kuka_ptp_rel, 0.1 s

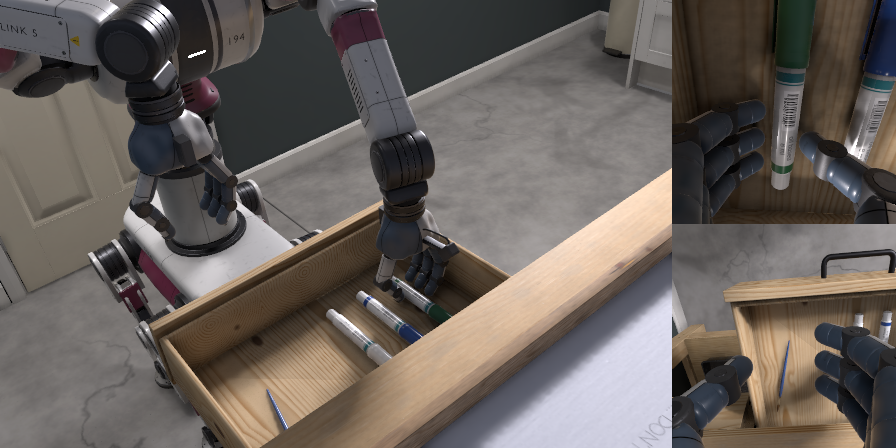R joints 152 33 49 97 -55 -75 -45, 594 -207 255, 0 0 -100, 0 100 0, 47, tips 0 -34 145, 23 32 146, 0 32 146, -23 32 146. L joints 129 -15 7 63 -2 -47 108, 687 70 22, 0 0 -100, 0 -100 0, 26, tips 0 21 143, 23 -23 146, 0 -23 146, -23 -23 146. Torso joints 119. Camera 1278 -427 716, -68 44 -59, 60 79 -11

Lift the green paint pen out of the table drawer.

R: PTP_REL {A1 -0.06, A2 -0.04, A3 0.00, A4 -0.10, A5 0.01, A6 -0.01, A7 -0.05}
R: GRIP(48.0)
L: PTP_REL {A1 -0.10, A2 0.01, A3 -0.03, A4 -0.08, A5 0.00, A6 0.00, A7 -0.02}
L: GRIP(20.9)
L: SET_thumb({thumb_x 0.0, thumb_y -1.0, thumb_z -0.1})
